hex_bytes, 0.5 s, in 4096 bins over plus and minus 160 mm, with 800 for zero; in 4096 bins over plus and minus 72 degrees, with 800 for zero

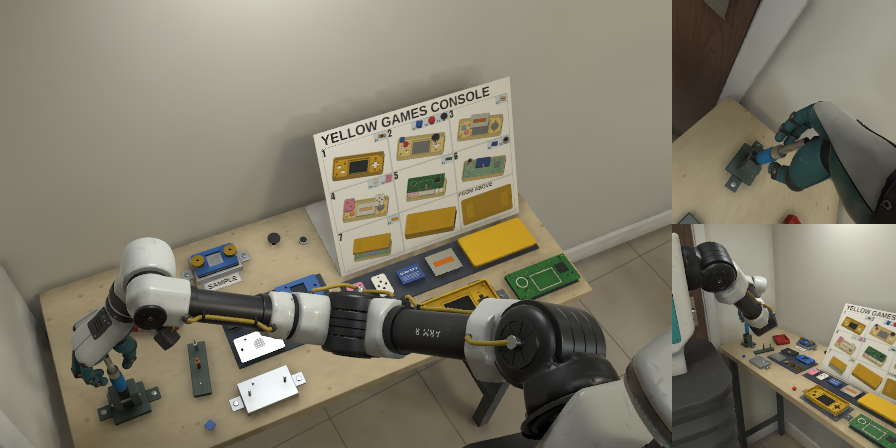R -317 1054 482, 1 100 0, -85 1 -52, 28, tips 15 25 124, 24 67 125, 6 68 126, -10 41 61, -22 39 56. Base. Camera 1993, 3 80 60, 100 -4 0

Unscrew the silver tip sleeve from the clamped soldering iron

81980E8007FE808DFEB8E80380E8038008008008007FC7F38007FD81B8017FF810800800800
